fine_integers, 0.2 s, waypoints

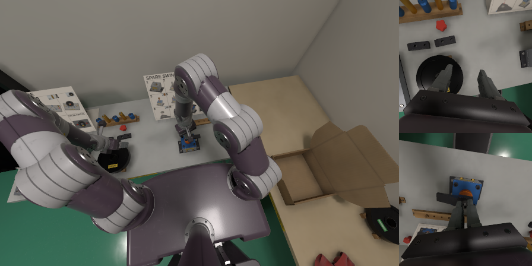R 381 -21 151, 1 -1 -100, -31 95 -1, 12. L 394 335 172, 36 -14 -92, -35 -94 1, 60. Base. Camera 4 -12 900, 45 -9 -89, -20 -98 0
38134,-2112,15051,-4909,30987,-114,1219,39442,33457,17223,29597,-5374,5925,6043,0,0,0

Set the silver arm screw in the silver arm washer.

38122,-2022,14979,-2188,31284,-4,36,39464,33483,17209,29602,-5375,5920,6043,4,-22,0
